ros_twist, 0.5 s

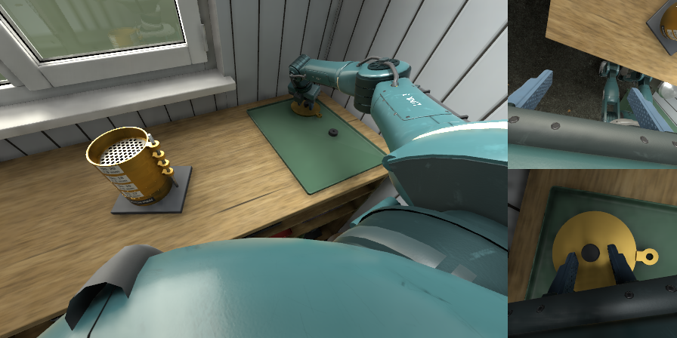R 601 -589 831, 18 -47 -86, -94 -33 -1, 44. L 354 350 1157, 0 0 -100, 0 -100 0, 110. Base. Head -31 51. Camera 95 -38 1273, 55 -32 -77, -51 -86 0

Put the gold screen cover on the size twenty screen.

right_twist: {linear: {x: 0.000, y: 0.000, z: -0.001}, angular: {x: -0.01, y: 0.00, z: 0.00}}
right_gripper: {position: 0.001}
left_twist: {linear: {x: 0.000, y: 0.000, z: 0.000}, angular: {x: 0.00, y: 0.00, z: 0.00}}
left_gripper: {position: 0.110}
cmd_vel: {linear: {x: 0.000, y: 0.000}, angular: {z: 0.000}}
head: {pan: 0.00, tilt: 0.00}
